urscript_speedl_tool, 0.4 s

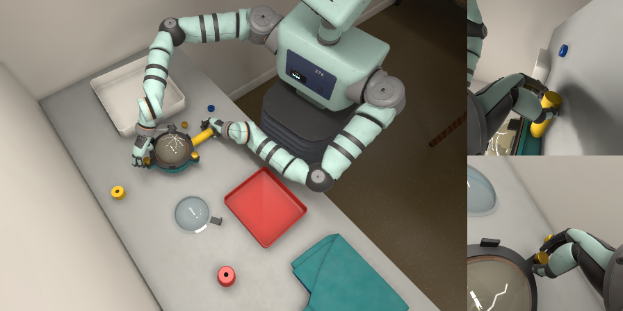R -290 892 470, 1 100 0, -56 1 -83, 29, tips 13 19 105, 18 60 106, 3 60 105. L -94 958 627, -53 85 -1, 57 34 -74, 25, tips 15 -19 104, 20 -56 105, 6 -57 105. Base. Camera 979, 1 88 48, 100 -1 0

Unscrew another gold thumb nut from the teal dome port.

speedl(in_tool([-0.002, 0.004, 0.000, 0.00, 0.01, 2.08]), a=5) # right
rq_move(150) # right
set_thumb([0.000, 0.000, 0.000]) # right
set_index([-0.002, -0.004, 0.000]) # right
set_middle([0.000, 0.000, 0.000]) # right
speedl(in_tool([0.000, 0.000, 0.000, 0.00, 0.00, 0.00]), a=5) # left
rq_move(222) # left
set_thumb([0.000, 0.000, 0.000]) # left
set_index([0.000, 0.000, 0.000]) # left
set_middle([0.000, 0.000, 0.000]) # left
set_base([0.000, 0.000, 0.000])
